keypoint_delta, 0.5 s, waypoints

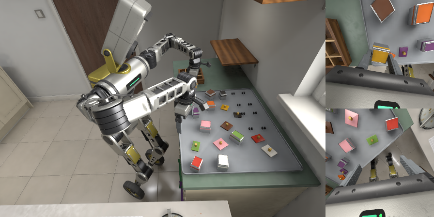R 56 546 504, 0 100 0, -49 0 -87, 110. L 155 636 924, 0 100 0, -31 0 -95, 45. Base. Camera 753, -6 67 74, 100 8 0

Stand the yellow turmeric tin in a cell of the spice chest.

R500500500500500500500500500 L449511683517501510482500496 B500500500
